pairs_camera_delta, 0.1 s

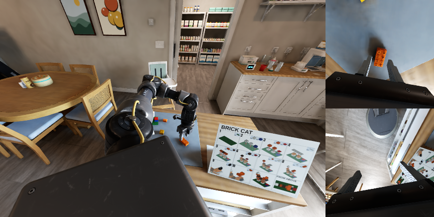R 340 302 137, 0 78 63, -39 -58 72, 110. L 145 193 750, 0 78 63, 81 -37 46, 44. Base. Head 67 39. Camera 690, 0 -78 -63

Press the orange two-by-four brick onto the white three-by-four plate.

R: position x=-1 y=-1 z=+0 | L: position x=+8 y=+14 z=+2 rotation rx=+0.0 ry=-0.4 rz=-0.3 | base forward=+0 left=+0 turn_left=+0.0
